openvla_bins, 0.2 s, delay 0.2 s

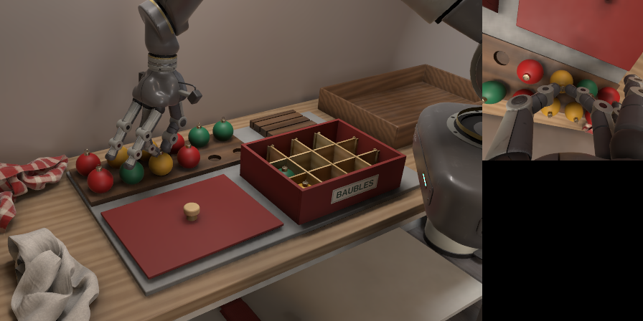R -177 -33 1131, -9 90 43, -62 29 -73, 8, tips 0 -16 176, 30 114 166, 0 14 178, -30 111 168. Base. Camera 628, 3 -87 -49

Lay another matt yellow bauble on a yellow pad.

128 128 128 128 128 128 0 128 128 128 128 128 128 128 128 128 128 128 128 128 128 128
